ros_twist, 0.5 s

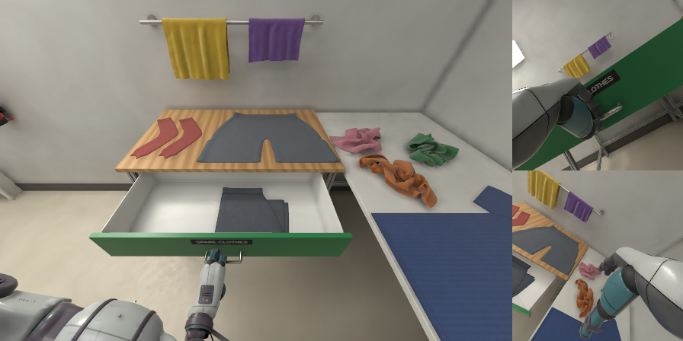R 554 -461 716, 0 0 -100, 100 0 0, 119, tips 21 -14 152, 30 130 154, 6 130 155. L 482 114 34, 70 0 -71, -71 1 -70, 4, tips 21 -48 152, 29 -72 154, 6 -72 154. Base. Head 0 42. Camera 237 0 673, 74 0 -67, 0 -100 0

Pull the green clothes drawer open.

right_twist: {linear: {x: 0.000, y: 0.000, z: 0.000}, angular: {x: 0.00, y: 0.00, z: 0.00}}
right_gripper: {position: 0.119}
right_thumb: {thumb_x: 0.000, thumb_y: 0.000, thumb_z: 0.000}
right_index: {index_x: 0.000, index_y: 0.000, index_z: 0.000}
right_middle: {middle_x: 0.000, middle_y: 0.000, middle_z: 0.000}
left_twist: {linear: {x: -0.033, y: -0.001, z: 0.000}, angular: {x: 0.00, y: 0.00, z: 0.00}}
left_gripper: {position: 0.000}
left_thumb: {thumb_x: 0.000, thumb_y: 0.000, thumb_z: 0.000}
left_index: {index_x: 0.000, index_y: 0.000, index_z: 0.000}
left_middle: {middle_x: 0.000, middle_y: 0.000, middle_z: 0.000}
cmd_vel: {linear: {x: 0.000, y: 0.000}, angular: {z: 0.000}}
head: {pan: 0.00, tilt: 0.00}
